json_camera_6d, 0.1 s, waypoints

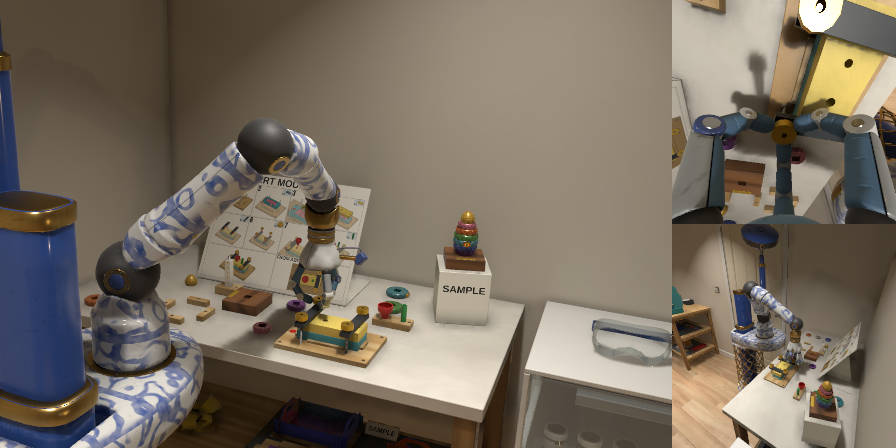R -39 177 1611, -4 96 29, -63 20 -75, 25, tips 0 -20 133, 18 10 133, -18 10 133. Base. Camera 708, 4 -96 -29
{"arm": {"position": [-0.039, 0.177, 1.611], "rotation": [0.772, 0.214, -0.598, -0.634, 0.197, -0.748], "gripper": 0.025, "thumb": [0.000, -0.020, 0.133], "index": [0.018, 0.010, 0.133], "middle": [-0.018, 0.010, 0.133]}, "base": [0.000, 0.000, 0.000]}

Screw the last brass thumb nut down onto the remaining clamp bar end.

{"arm": {"position": [-0.039, 0.177, 1.611], "rotation": [0.686, 0.237, -0.688, -0.727, 0.168, -0.666], "gripper": 0.021, "thumb": [0.000, -0.020, 0.132], "index": [0.015, 0.009, 0.132], "middle": [-0.015, 0.009, 0.132]}, "base": [0.000, 0.000, 0.000]}
